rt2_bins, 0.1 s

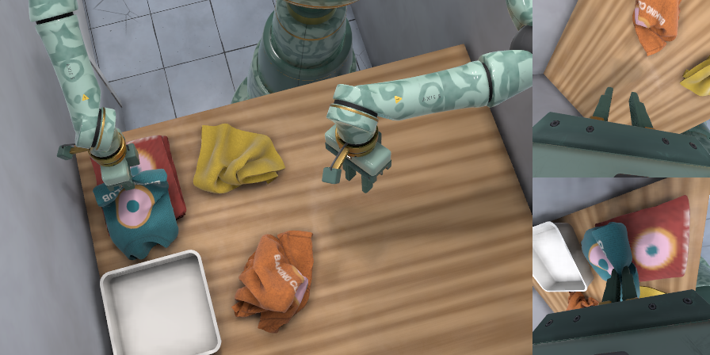R 539 -296 139, 22 10 -97, -87 -44 -24, 5. L 475 163 276, 26 21 -94, -51 -80 -32, 30. Base. Camera 763 60 1302, -24 -6 -97, -20 98 -1

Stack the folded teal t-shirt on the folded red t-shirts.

0 122 125 122 129 126 128 245 128 128 128 128 128 128 186 128 128 128
